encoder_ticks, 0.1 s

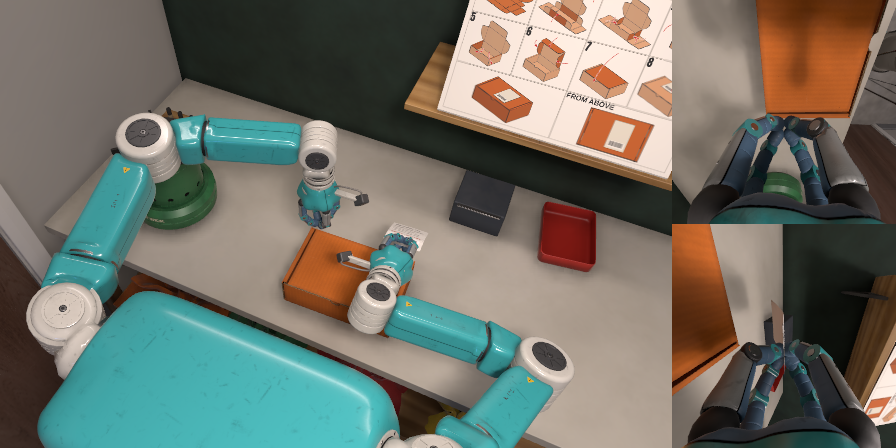R joints 59 36 -65 130 -1 -101 127, 488 -104 1027, 93 3 -37, 28 -71 65, 0, tips 0 -6 122, 6 0 123, 0 6 122, -6 0 122. L joints 95 35 -78 85 99 -87 115, 483 72 1016, 1 0 -100, -70 -72 0, 5, tips 0 9 124, 8 0 123, 0 -9 123, -9 0 123. Torso joints 455. Base. Camera -163 -227 1945, 56 23 -80, 39 -92 1
2715,2455,1310,3523,2041,898,3499,0,0,-6,122,6,0,123,0,6,122,-6,0,122,3134,2445,1155,3015,3174,1058,3354,5,0,9,124,8,0,123,0,-9,123,-9,0,123,455,0,0,2048

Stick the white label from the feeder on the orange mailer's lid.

2729,2364,1268,3547,2004,790,3507,0,0,11,110,-20,-1,102,0,-19,103,22,0,98,3133,2445,1155,3015,3173,1059,3353,4,0,9,124,8,0,123,0,-8,123,-8,0,123,455,0,0,2048
